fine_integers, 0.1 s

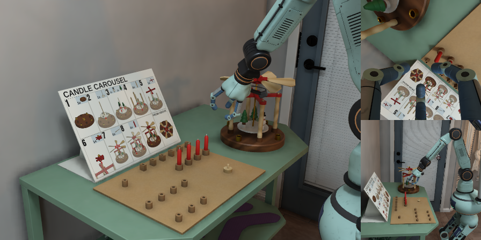R 477 -106 1000, 52 -18 -84, -5 97 -24, 43, tips 0 -30 146, 25 15 146, -26 14 147. Base. Camera -200 1002 1436, 58 -74 -35, -79 -62 2
47691,-10598,99964,-1535,25880,-3019,4344,0,-3022,14640,2531,1464,14613,-2592,1449,14654,0,0,0

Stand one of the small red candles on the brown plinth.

47921,-9699,97807,598,25025,-298,4389,0,-3106,14671,2539,1471,14607,-2618,1455,14661,-4,-4,0
